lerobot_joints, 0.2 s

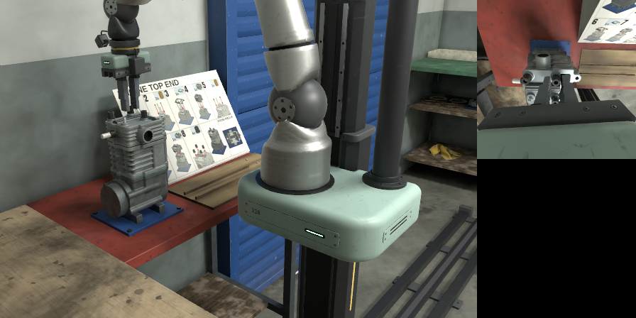R joints 85 10 11 116 -2 53 11, 151 -401 1009, 0 0 -100, -99 -12 0, 20. Torso joints 500. Base. Camera 806 509 1273, -71 -62 -35, -65 76 -1
{"j1.pos": 84.9, "j2.pos": 10.5, "j3.pos": 11.3, "j4.pos": 116.5, "j5.pos": -2.4, "j6.pos": 53.4, "j7.pos": 11.0, "grip.pos": 18, "t1.pos": 500.4, "forward.pos": 0.0, "left.pos": 0.0, "turn_left.pos": 0.0}

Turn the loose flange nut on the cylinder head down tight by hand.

{"j1.pos": 86.8, "j2.pos": 10.6, "j3.pos": 13.4, "j4.pos": 116.4, "j5.pos": -3.0, "j6.pos": 53.5, "j7.pos": -14.4, "grip.pos": 18, "t1.pos": 500.4, "forward.pos": 0.0, "left.pos": -0.1, "turn_left.pos": 0.0}
